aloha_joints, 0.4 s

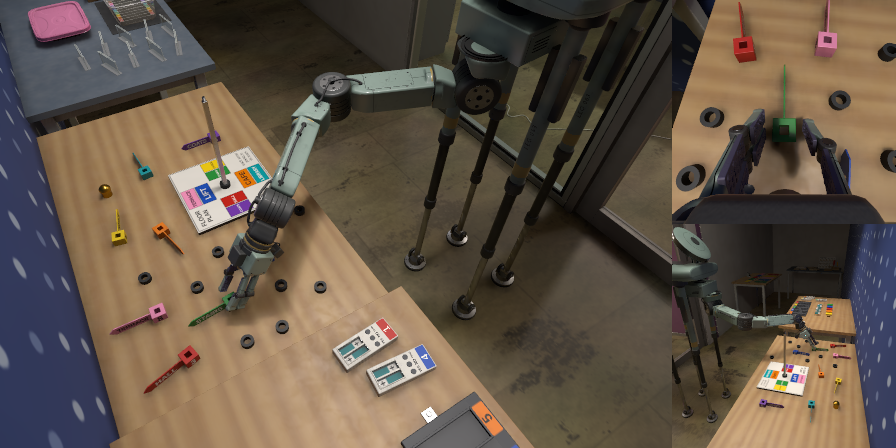R joints 37 88 -96 77 63 -58 49, 969 16 42, 57 0 -82, 1 -100 0, 48. Torso joints 605. Base. Camera 1107 612 944, -38 -53 -76, -81 59 0
[0.649, 1.532, -1.681, 1.351, 1.107, -1.014, 0.853, 0.40, 0.605, 0.000, 0.000, 0.000]

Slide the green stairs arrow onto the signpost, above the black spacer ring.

[0.646, 1.502, -1.688, 1.342, 1.076, -1.001, 0.858, 0.19, 0.610, 0.000, 0.000, 0.000]
